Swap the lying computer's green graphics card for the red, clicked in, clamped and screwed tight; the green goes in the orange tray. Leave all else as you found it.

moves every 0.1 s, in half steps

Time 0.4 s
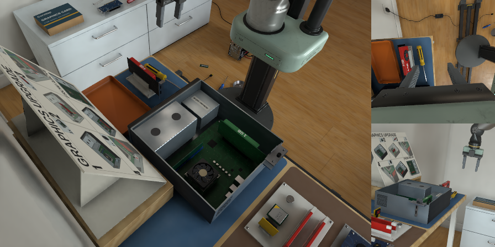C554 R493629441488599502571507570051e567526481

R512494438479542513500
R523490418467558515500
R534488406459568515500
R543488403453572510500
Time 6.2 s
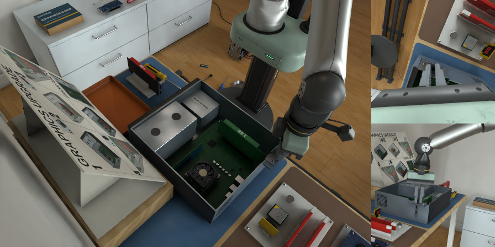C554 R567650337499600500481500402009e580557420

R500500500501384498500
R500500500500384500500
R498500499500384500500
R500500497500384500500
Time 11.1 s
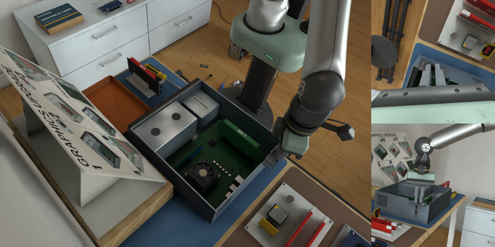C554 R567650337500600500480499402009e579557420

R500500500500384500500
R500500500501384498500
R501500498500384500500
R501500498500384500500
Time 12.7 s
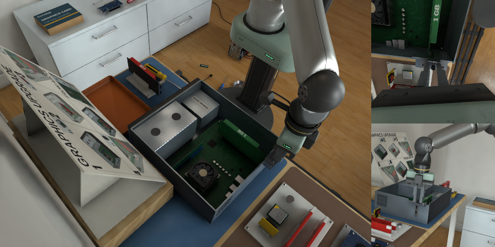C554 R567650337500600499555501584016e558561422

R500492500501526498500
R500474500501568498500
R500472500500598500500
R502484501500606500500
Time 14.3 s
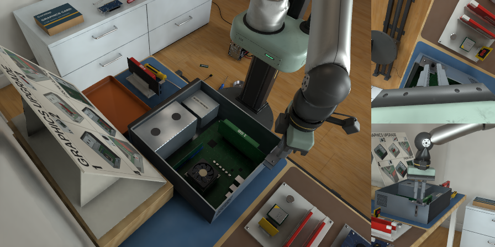C554 R566646337500600500467500406016e580556421

R500510500500606500500
R500526500500606500500
R500528500500582500500
R500514500499538502500
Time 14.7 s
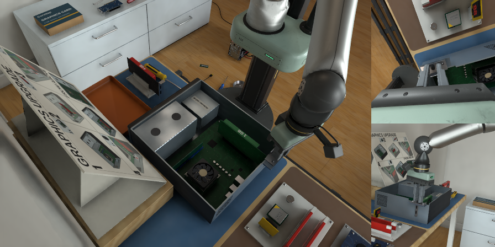C554 R567650337500600501412500453016e585558419

R500502500499510502500
hold
hold
R500500500500498500484
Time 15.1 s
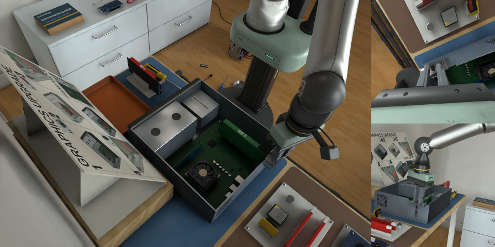C554 R567650337499600500410500457016e586558419

hold
hold
hold
R500500500500474500500
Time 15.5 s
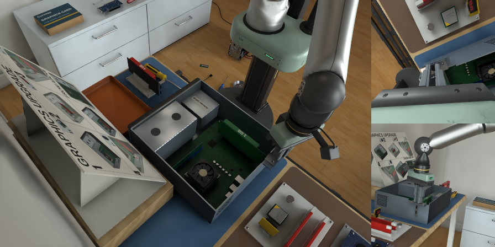C554 R567650337500600500410500456009e586558419

R500500500500426500500
R500500500500394500500
R500500500501386498500
R500500500501384498500
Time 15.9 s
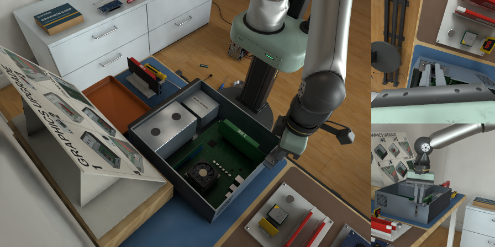C554 R567650337500600500470500405009e580558420

R500500500500384500500
R500500500500384500500
R498500499500384500500e462502505
R498500499500384500500
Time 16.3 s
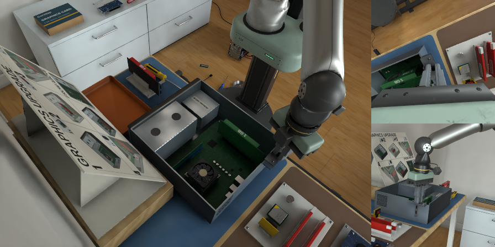C554 R567650337500600500555500417009e573558421

R500500497500384500500
R500500497500384500500
R500500497500384500500
R500500497498384499500
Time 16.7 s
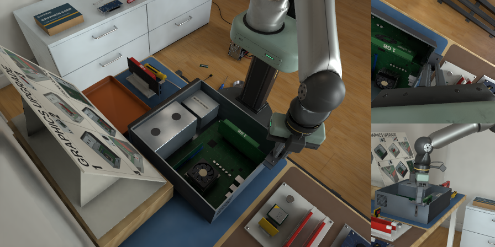C554 R566650337500600500599500490009e566559421

R500500497498382499500
R500500497500382500500
R501500498500384500500
R503500497500404500500
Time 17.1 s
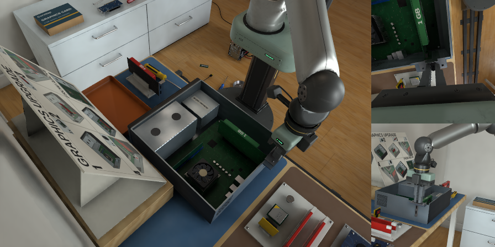C554 R566650337500600500571500570009e560560422

R503500497500440500500
R503500497498470499510
R501500498498490499507
R501500498
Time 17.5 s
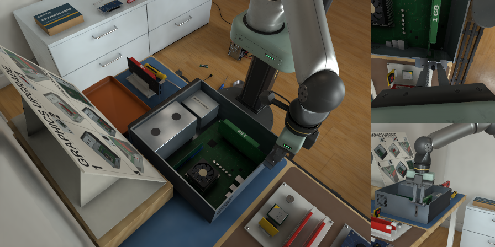C554 R566650337500600500556500583016e558561422

hold
R500492500500524500500
R500476500500568500500
R502472501500598500500
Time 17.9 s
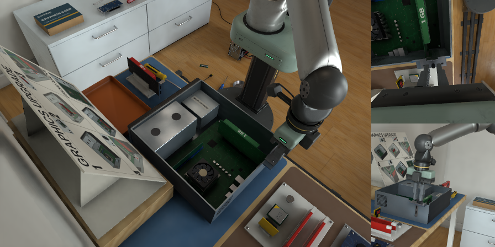C554 R567647337500600500580500560016e560560422

R502486501500606500500
R500498500500606500500
R500500500500606500500
R500498500500606500500
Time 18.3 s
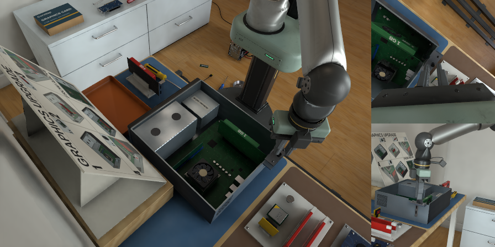C554 R567646337500600500598500482016e566557423

R500500500500606500500
R500502500500606500500e518498497
R500500500500606500500
R500500500500606500500
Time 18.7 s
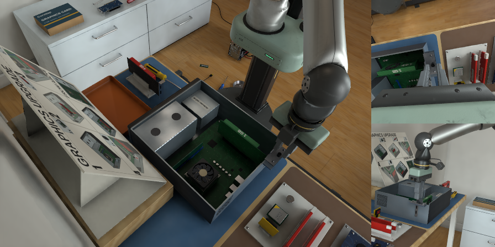C554 R566646337500600500563500423016e571556422

R500500500500606500500
R500500500498606499500
R500500500498608499500
R500500500500606500500
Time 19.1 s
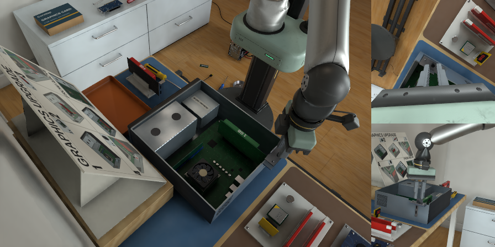C554 R567646337500600500477500403016e577556422

R500500500500606500500
R500508500500606500500
R500524500500606500500
R500528500500582500500
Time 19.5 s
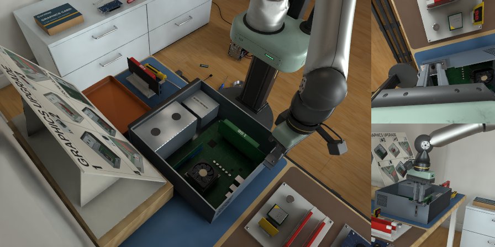C554 R567649337500600500415500448016e583557420

R500516500500540500500
hold
hold
hold
R500498500500500500484
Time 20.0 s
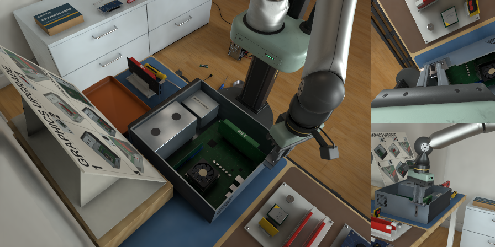C554 R567650337500600500410500457016e584558419

hold
hold
hold
R500500500500472500500
R500500500500424500500
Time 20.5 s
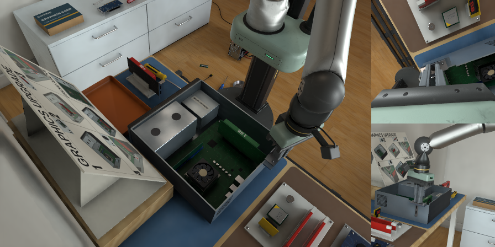C554 R567650337500600500414500449009e584558419

R500500500500394500500
R500500500500386500500
R500500500500384500500
R500500500500384500500
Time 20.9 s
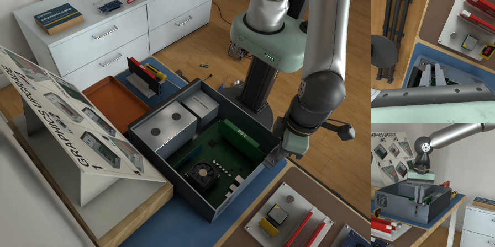C554 R567650337500600500481500402009e578557420

R500500500500384500500
R500500500500384500500
R501500498500384500500
R501500498500384500500
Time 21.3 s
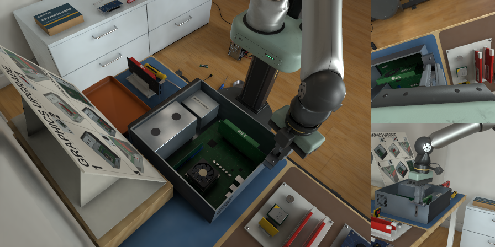C554 R567650337499600500564500423009e571558421

R501500498501384498500
R501500498501384498500
R501500498500384500500
R501500498498384499500e463508504
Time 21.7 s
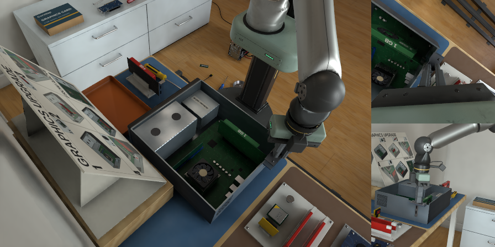C554 R566650337500600500600500501009e565559421

R501500498498384499500
R501500498500384500500
R501500498500404500500
R501500498500440500500
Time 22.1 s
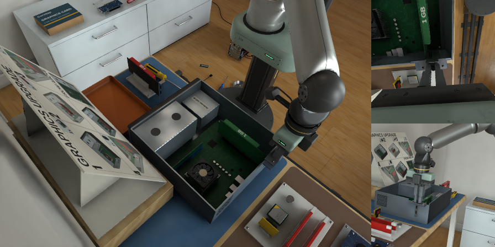C554 R566650337500600500567500575009e558561422

R501500498498470499510
R501500498498490499507
R501500498
hold
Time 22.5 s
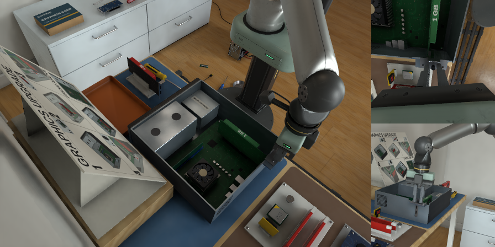C554 R567650337500600500556500583016e557561422

R500492500500524500500
R500476500500568500500
R502472501500598500500
R502486501500606500500
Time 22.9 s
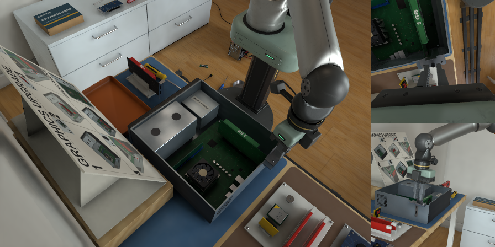C554 R567646337500600499586500551016e561559423

R500498500501606498500
R498500499501606498500
R500500500500606500500
R502500501500606500500
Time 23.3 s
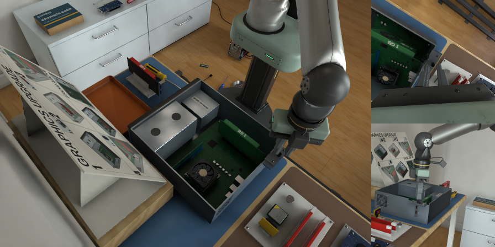C554 R567646337500600500598500483016e567557422

R500500500500606500500
R498500499500606500500
R500500500500606500500e520498498
R500500500500606500500
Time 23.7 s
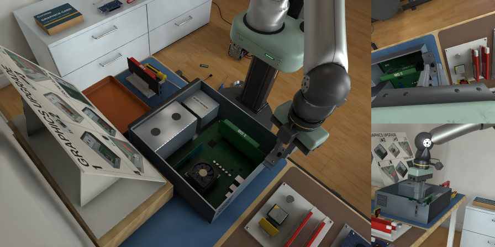C554 R567646337500600500546500411016e572556422

R500500500500606500500
R502500501500606500500
R500500500500606500500
R500500500500606500500
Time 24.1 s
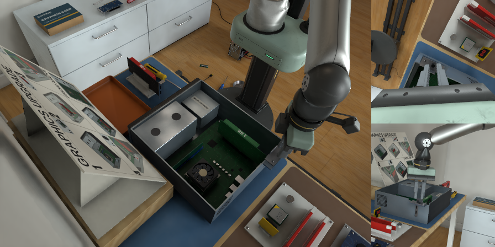C554 R567646337500600500477500403016e578556421

R500510500500606500500
R500524500500606500500
R500526500500582500500
R500514500500538500500
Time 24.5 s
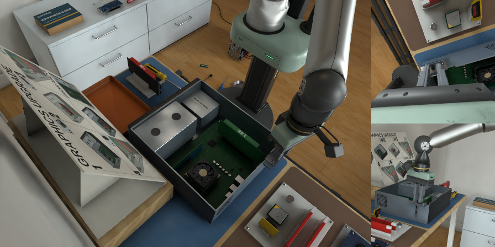C554 R567649337500600500415500448016e584558419

hold
R500500500500500500500
R500500500
R500500500500500500484
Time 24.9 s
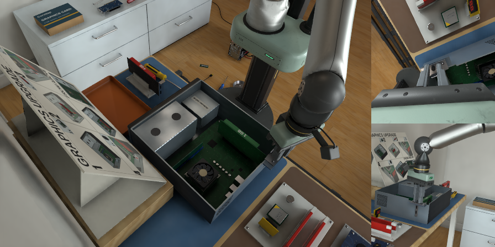C554 R567650337500600500410500456016e584558419

hold
hold
hold
R500500500500474500500
R500500500500426500500
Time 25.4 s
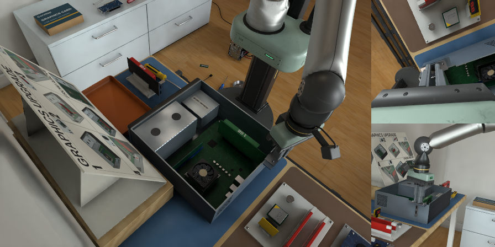C554 R567650337500600500414500449009e583558419

R500500500500394500500
R500500500500384500500
R500500500500384500500
R500500500500386500500
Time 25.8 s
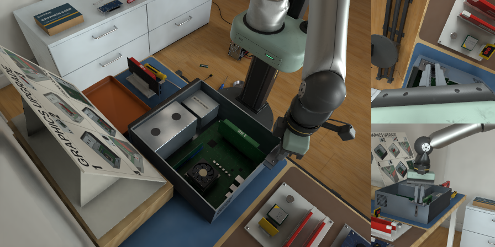C554 R567650337500600500481500402009e577557420

R498500499500384500500
R498500499500382500500
R498500499500384500500
R500500497500386500500
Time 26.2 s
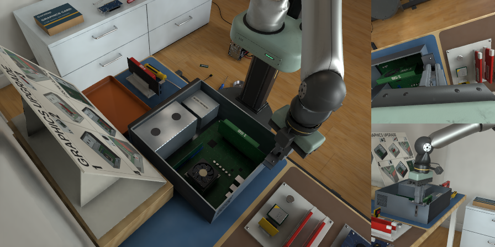C554 R567650337499600500564500423009e571557421

R500500497501384498500e462508502
R500500497500384500500
R500500497498384499500
R500500497498382499500
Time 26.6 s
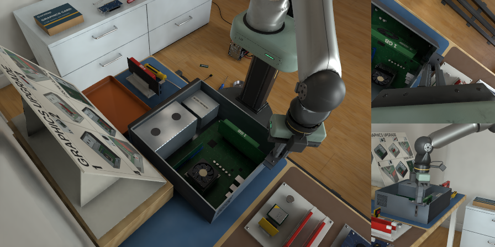C554 R566650337500600500600500501009e563559422

R500500497500382500500
R503500497500384500500
R503500497498404499500
R503500497498442499500
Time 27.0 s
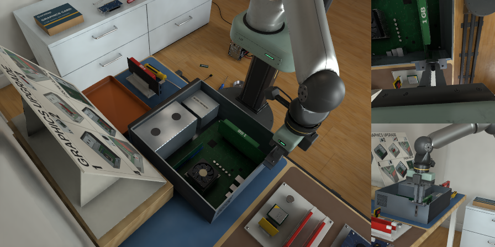C554 R566650337500600500566500575009e558561422

R503500497500472500510
R503500497500490500507
hold
hold
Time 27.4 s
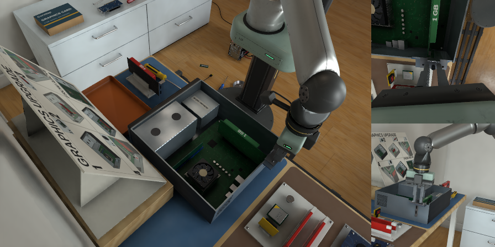C554 R567650337500600500556500583016e557562422

R500492500498524499500
R499476502500568500500
R499474502500596500500
R501488498500606500500
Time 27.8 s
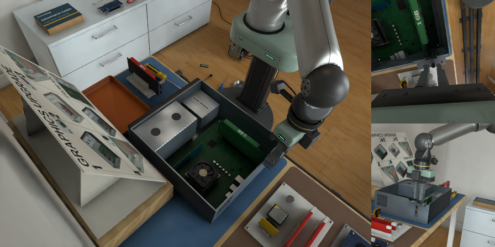C554 R566646337500600500580500559016e560559423

R500498500500606500500
R502500501500606500500
R502500501500606500500e520496498
R500500500500606500500
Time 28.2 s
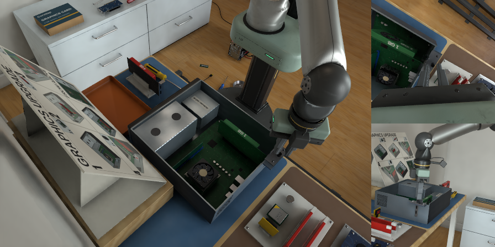C554 R567646337500600500598500482016e566557422

R498500499500606500500
R500500500500606500500
R500500500500606500500
R500500500500606500500
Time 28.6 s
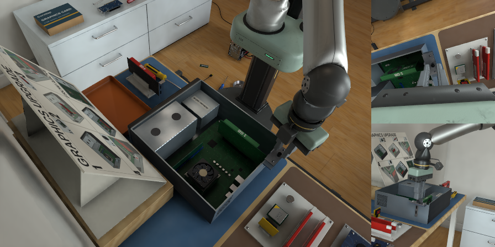C554 R567646337500600500546500411016e572556422

R500500500500606500500
R500500500500606500500
R500500500500606500500
R500500500500606500500
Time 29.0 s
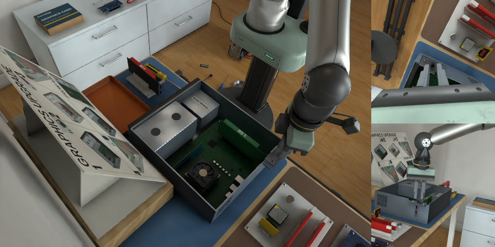C554 R567646337500600500467500406016e578556421

R500508500500606500500
R500524500499606502500
R500526500499582502500
R500514500500538500500
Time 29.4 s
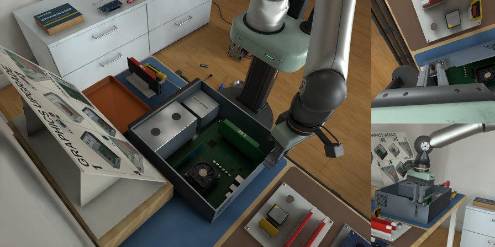C554 R567649337500600500414500448016e583558420

hold
R500500500500500500500
hold
R500498500500500500484
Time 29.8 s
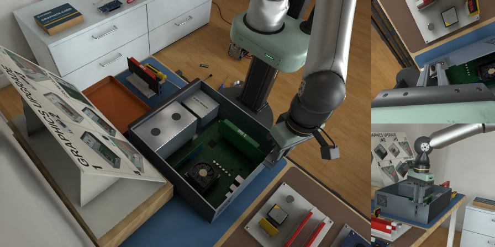C554 R567650337500600500410500456014e584558419

hold
hold
hold
R500500500500474500500
R500500500500426500500
